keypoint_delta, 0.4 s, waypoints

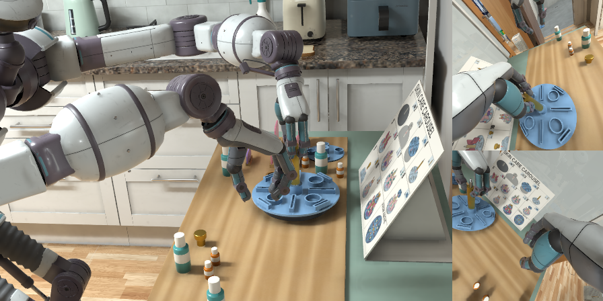R 18 607 1095, -1 100 0, 99 1 14, 38, tips 21 29 153, 34 87 155, 9 87 155. L 109 658 1386, 1 100 1, -24 -1 97, 15, tips 24 -40 153, 34 -75 154, 9 -76 154. Base. Camera 821, -4 42 90, 100 8 0

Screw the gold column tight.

R500501500501500502501500500t500500500i500500499m499501500 L503498502517500481482500513t498475491i498512496m499513494 B500500500
